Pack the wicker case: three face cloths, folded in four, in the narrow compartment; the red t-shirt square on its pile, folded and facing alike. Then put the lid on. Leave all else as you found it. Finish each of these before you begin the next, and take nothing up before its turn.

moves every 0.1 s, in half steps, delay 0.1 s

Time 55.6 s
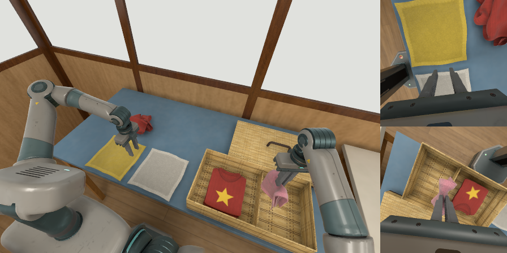C546 R586662330500600499401500511008e583625251 L424697391500600500538500593038e342613407

R435502524500534500500
R439502522500532500500
R445502520501528502500
R452504517501524502500
R461504512501516502500
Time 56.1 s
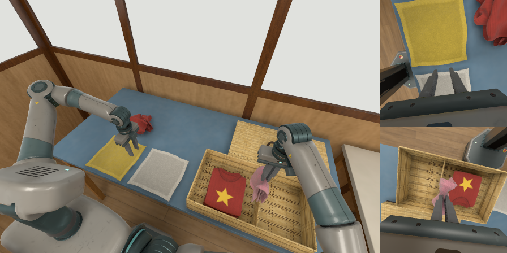C546 R574663335500600499406500533008e583622255 L424697391500600500538500593038e342613407

R473504508500512500500
R485508504
R496514501501504502500
R503522498502502503500
R508530494502500506500
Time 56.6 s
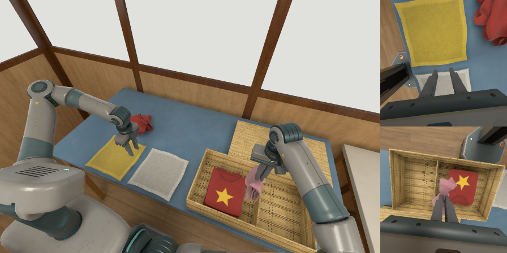C546 R571666336499600500407499538008e583622255 L424697391500600500538500593038e342613407

R511536491502500506500
R514540492502500506500
R515540491505500506500
R517542492503500508500
R520542490503502508500
